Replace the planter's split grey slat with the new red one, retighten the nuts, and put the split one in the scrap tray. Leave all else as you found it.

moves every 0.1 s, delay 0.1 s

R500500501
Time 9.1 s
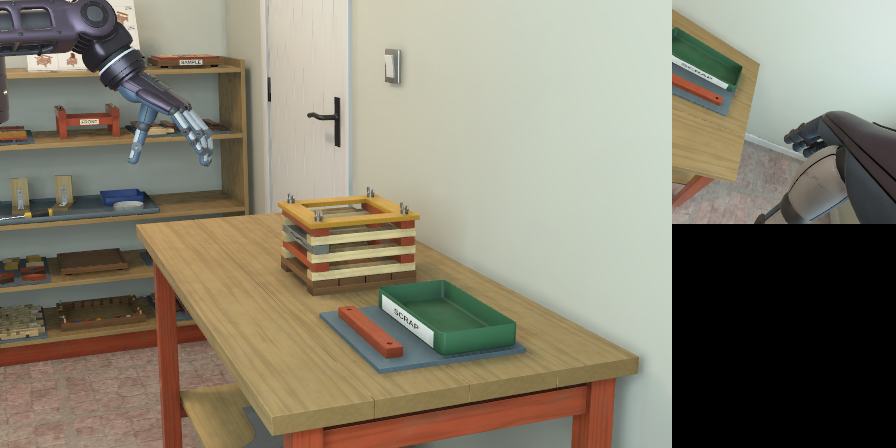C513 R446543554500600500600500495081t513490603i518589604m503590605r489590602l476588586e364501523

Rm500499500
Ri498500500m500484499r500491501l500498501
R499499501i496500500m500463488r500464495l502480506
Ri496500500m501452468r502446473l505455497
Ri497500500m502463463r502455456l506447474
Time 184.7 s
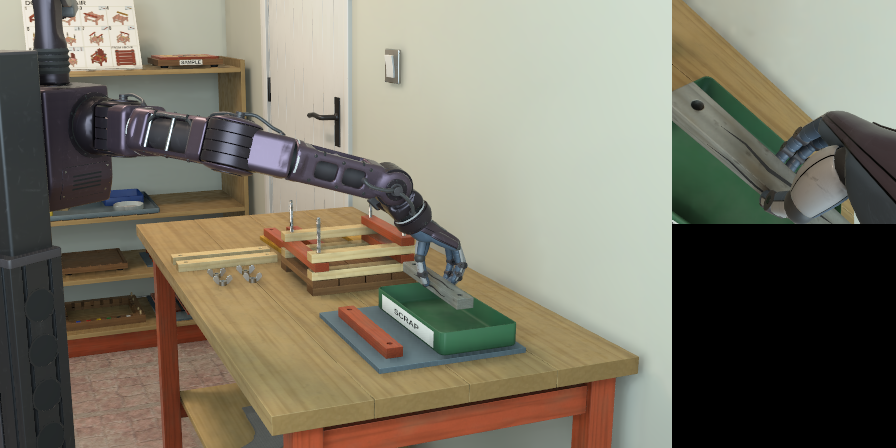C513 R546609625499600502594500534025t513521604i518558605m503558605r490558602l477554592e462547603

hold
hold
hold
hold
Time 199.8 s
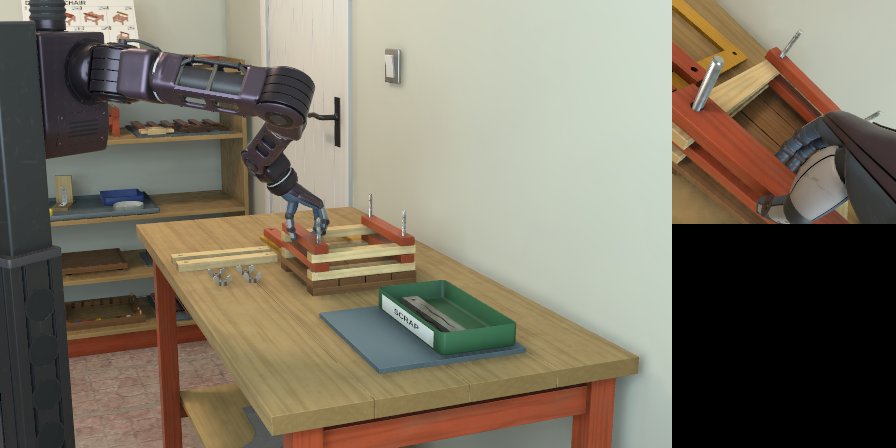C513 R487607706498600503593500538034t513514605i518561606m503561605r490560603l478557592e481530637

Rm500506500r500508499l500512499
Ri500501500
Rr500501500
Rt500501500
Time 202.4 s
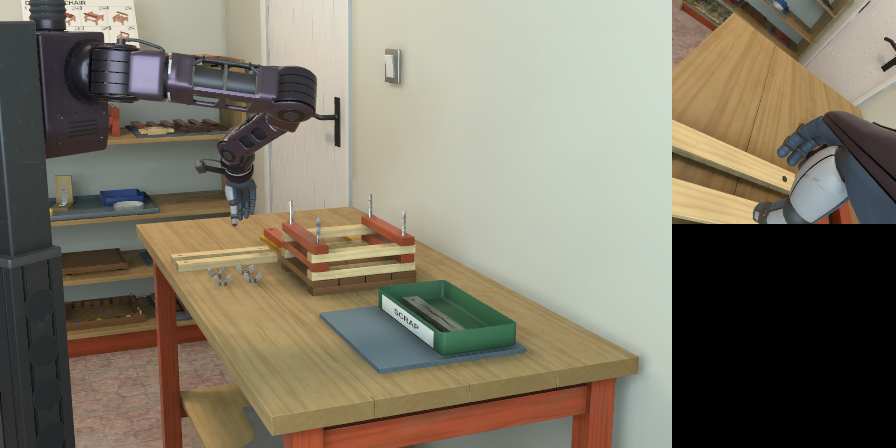C513 R446608743499600500492500600046t513510605i518569605m503569605r489569602l477571591e483532668

R477534519500481500500
R484522513500487500500
R492511506
hold
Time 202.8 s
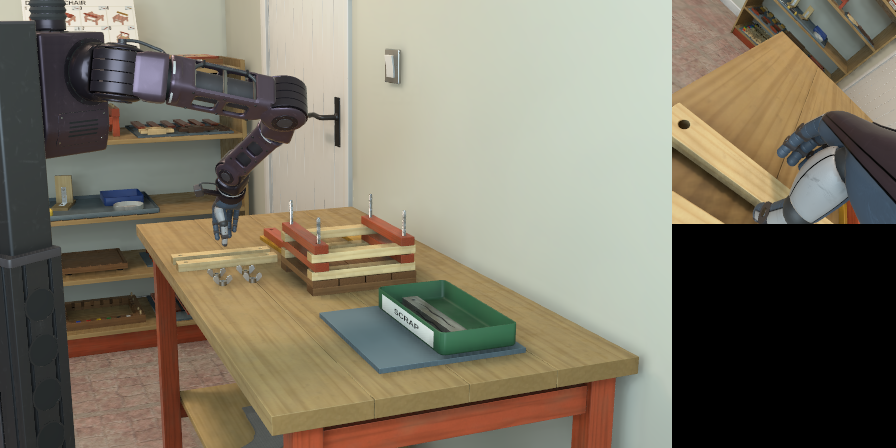C513 R439620750500600499469501595046t513510605i518569605m503569605r489569602l477571591e478537683

R499500500501500500500
hold
hold
hold
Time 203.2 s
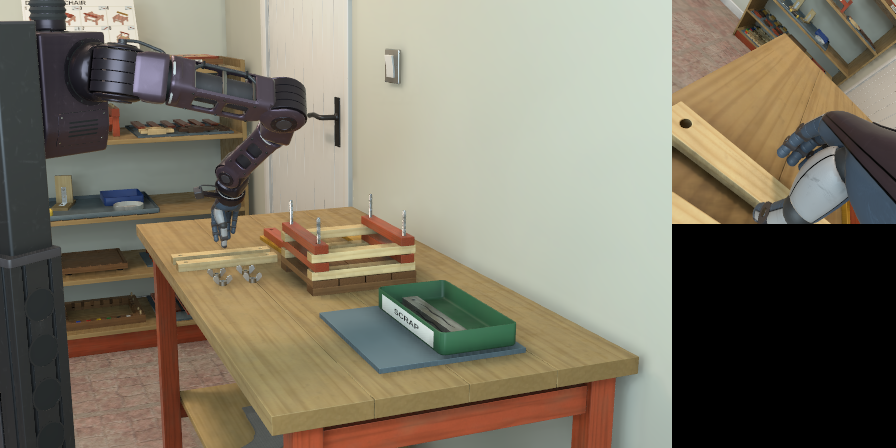C513 R438621750500600500468500595046t513510605i518569605m503569605r489569602l477571591e478538683

hold
hold
R498500499
hold
hold
R499500500
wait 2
R499504500
R499508500
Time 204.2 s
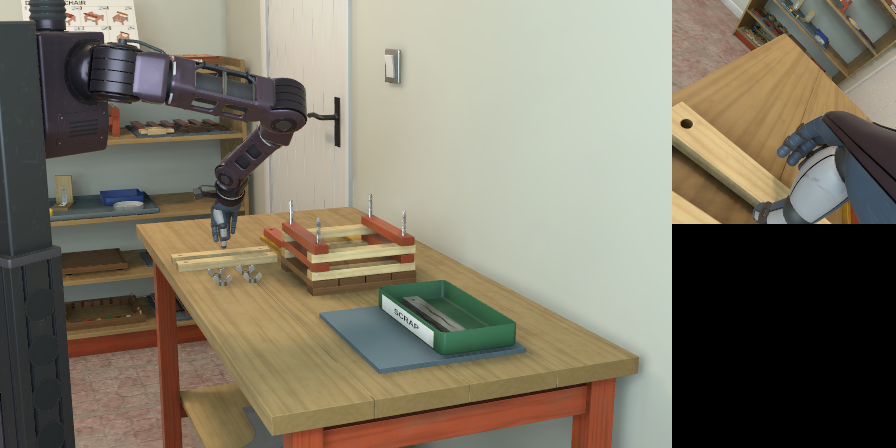C513 R438621750500600500468500595046t513510605i518569605m503569605r489569602l477571591e478538683

R499512500
R499514500t500506500i500494500m500494500r500494500l500493500
R499514500t500503500i500496500m500496500l500494500
R499511500t500512498i500494499m500497499r500494500l500494500
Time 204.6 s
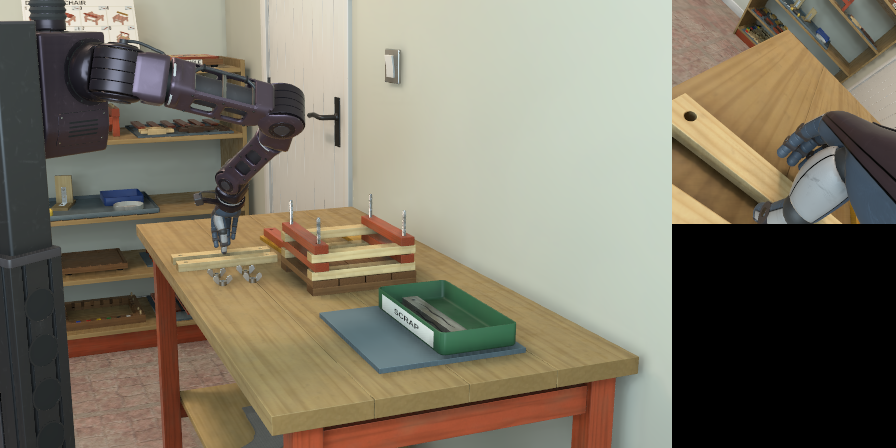C513 R438625750500600500468500595045t513511605i518568606m503568605r490568602l477570591e477541683

R499506500t500504500i500495500m500496500r500496500l499495500
Rt500504500i500495500m500495500r500495500l499494500
Rt500502500i500496500r500495500
Rt500503500i500496500m500495500r500496500
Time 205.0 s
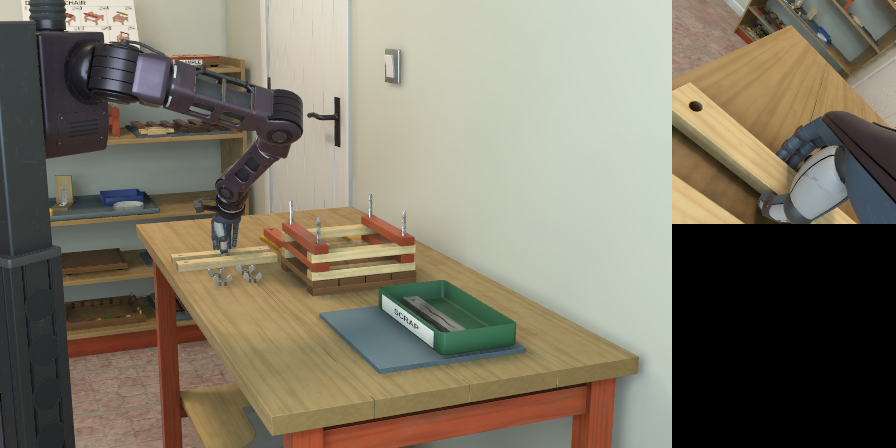C513 R438628750500600500468500595031t513518604i518561605m503562605r490561602l477562591e476544684

R499500500t500506499m500499499r500495500l500496500
Rt502521494i500489497m500495498r500497499
Rt504535485i499482494m500492497r500495499
R499496500t504537483i499480493m500491497r501494498
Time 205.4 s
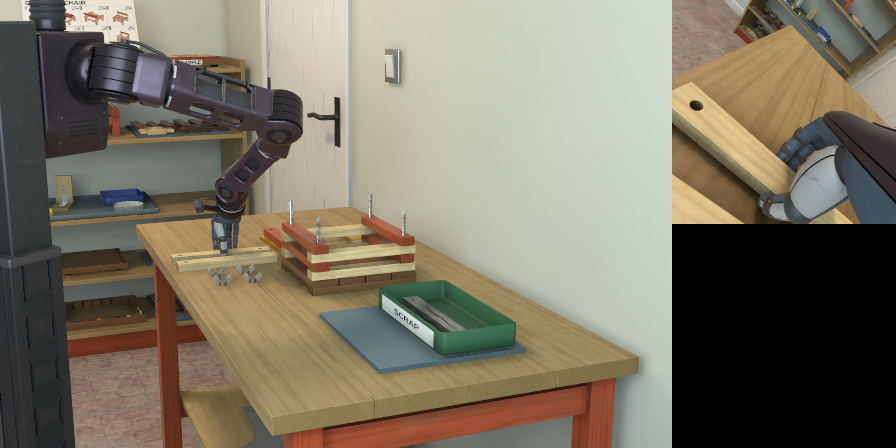C513 R438628750500600500468500595026t513520604i518558605m503559605r489558603l476557591e476544684

R499490500t503535484i499479493m501490497l500498500e503488502
R499483500t502532486i500479493m501490497e504484502
R499480500t501528489i500482495m501491498r500495499
R499483500499500500500t500523492i500486496m500494498r500496499
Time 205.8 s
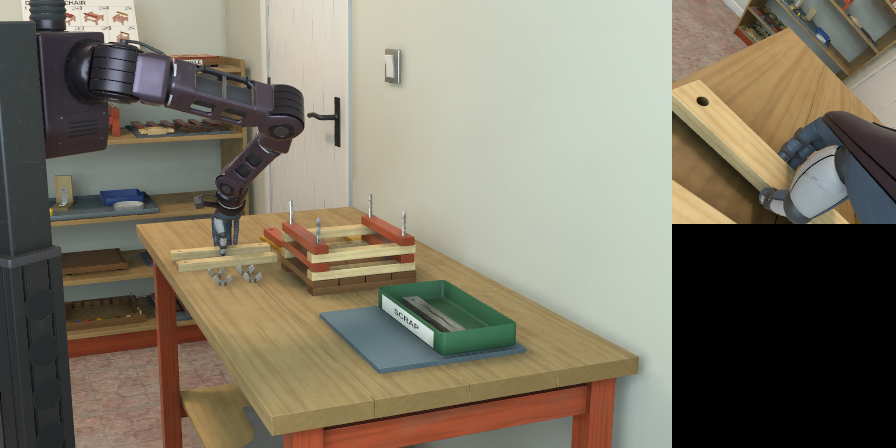C513 R438625750500600500468500595024t514522604i517559605m503558605r490557602l477555591e477541684

R499490500t499518495i500489497m500495499r500497499
R499496500t499514496i500491498m500496499
Rt498511497i500492498m500497499r500498499
Rt498509498i500494499m500498500r500499500
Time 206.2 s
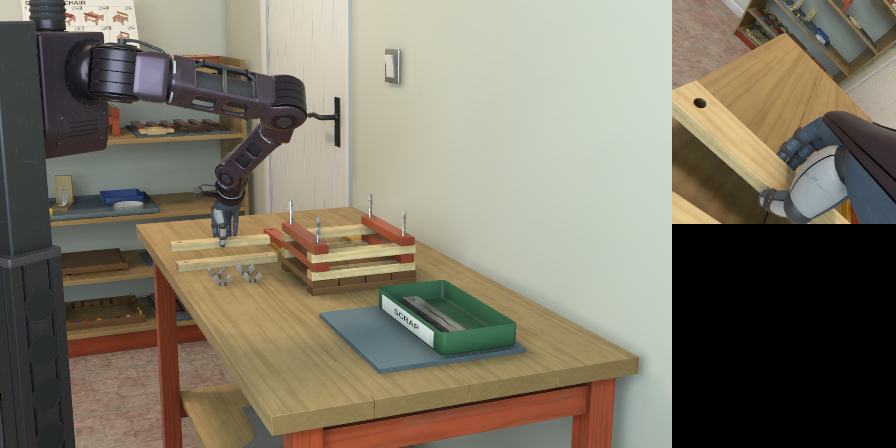C513 R438621750500600500468500595025t514521604i518558605m503558605r489557602l477555591e478537684

R500499500t498508499
R504493499t499512497i500493498m500498499
R509486498t500516496i499492498m500496499r500497499
R519473495500499500500t501515496i499493498m500497499
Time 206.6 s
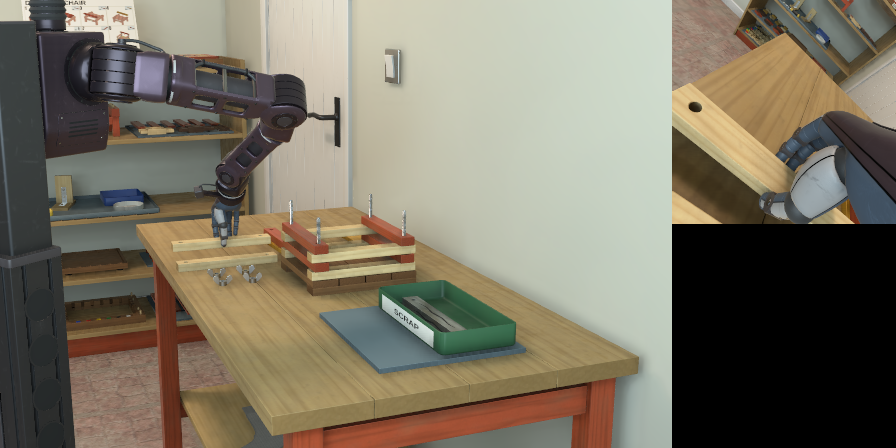C513 R439620750500600499468500595026t512519605i518558605m503558605r489558602l477555591e478536684

R528463493t501517496i499490498m500495499l500498500
R535455492500499500500t501518496
R537453492499499500500t501518495e503445487
R533459493499499500500t501517496e499451489
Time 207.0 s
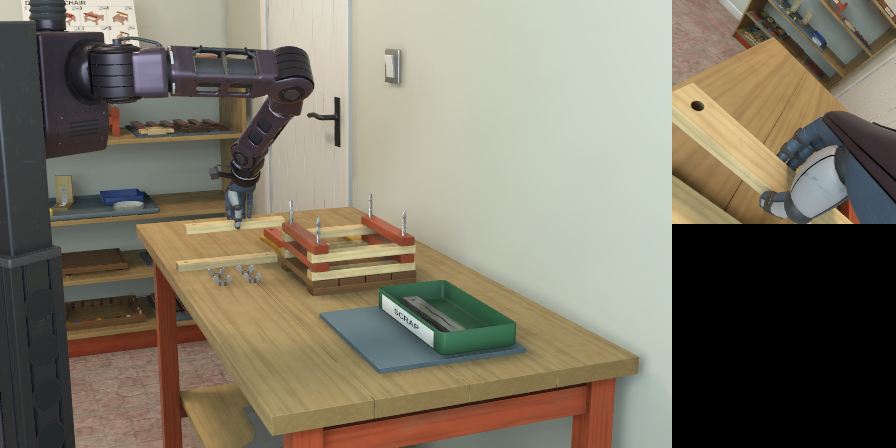C513 R449608747500600500467500594025t512520605i517558606m503558605r489558602l477553591e481521681

R528467494500499500500t500513497i500492498r501498500e499466486
R525472495t500511497i500493498m501497499r501499500
R528473494t499509498i500494499e510511461
R537473491500498500500t499508499i500495499m500498500e511525455
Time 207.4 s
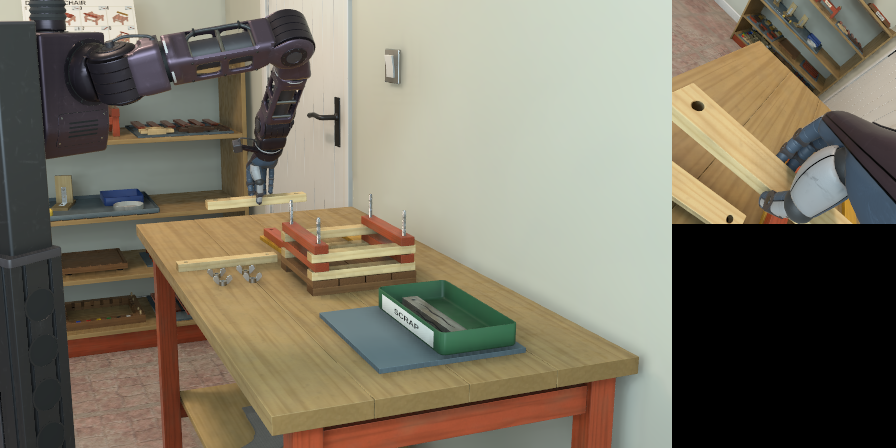C513 R461594745500600500466500594025t513520605i517558606m503558605r490558602l477553591e481507674

R548479488t499508498e508528459
R555487487499498500500t500509498
R559495487499498500500t500508498i500496499m500498499
R560498487t500507499
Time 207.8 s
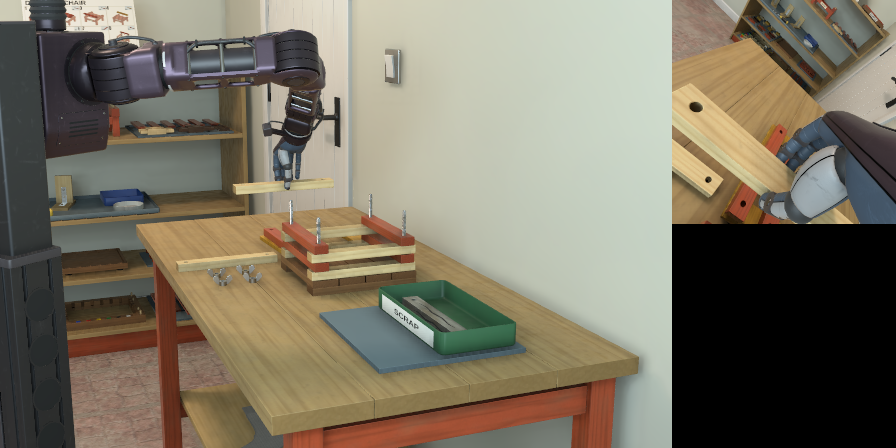C513 R478586740499600499464500593026t512519605i517558606m503558606r490558602l477553591e484516659

R554502488500498500500
R541507491t501510498i500495499m500497499
R524508495t501513497i500494498
R510505498500499499500t501512497
